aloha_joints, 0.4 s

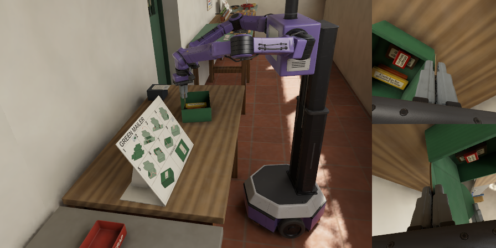R joints 94 56 64 83 -20 -46 -64, 606 -220 170, 29 70 -65, -92 39 0, 6. L joints 102 24 65 72 -47 -83 -2, 608 124 190, 4 -9 -100, 93 37 0, 7. Torso joints 818. Base. Camera 515 1518 781, 6 -88 -48, -100 -2 -8
[1.776, 0.425, 1.132, 1.249, -0.816, -1.444, -0.042, 0.07, 1.636, 0.984, 1.111, 1.456, -0.343, -0.796, -1.118, 0.07, 0.818, 0.000, 0.000, 0.000]

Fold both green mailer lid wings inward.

[1.842, 0.421, 1.060, 1.357, -0.841, -1.375, 0.364, 0.00, 1.954, 0.997, 0.717, 1.790, -0.727, -0.236, -0.713, 0.00, 0.818, 0.000, 0.000, 0.000]
